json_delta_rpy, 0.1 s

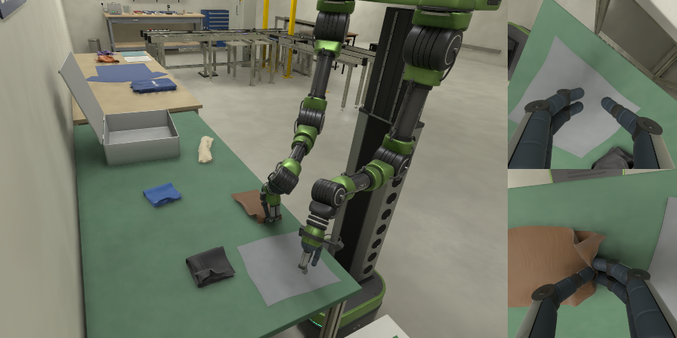R 460 17 20, 0 -3 -100, 0 100 -3, 0, tips 0 -5 140, 12 8 144, -12 8 144. L 515 333 92, 0 0 -100, 87 49 0, 24, tips 0 21 145, 12 -20 146, -12 -20 147. Base. Camera 1000 828 817, -42 -75 -51, -88 47 4

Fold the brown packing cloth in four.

{"right": {"position": {"x": 0.4, "y": -3.9, "z": 5.4}, "rotation": {"roll": 0.5, "pitch": -0.2, "yaw": 0.0}}}
